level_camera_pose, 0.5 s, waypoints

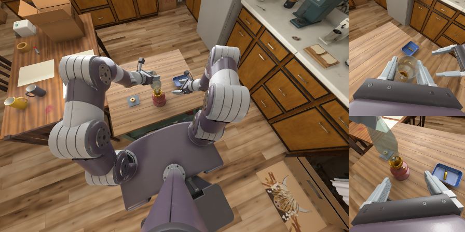R 23 687 483, -67 65 37, 49 0 87, 90. L -127 603 514, 45 62 64, 82 0 -58, 50. Base. Camera 927, 0 93 36, 100 0 0
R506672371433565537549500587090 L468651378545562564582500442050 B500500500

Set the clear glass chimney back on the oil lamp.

L468661379545563563582500442045
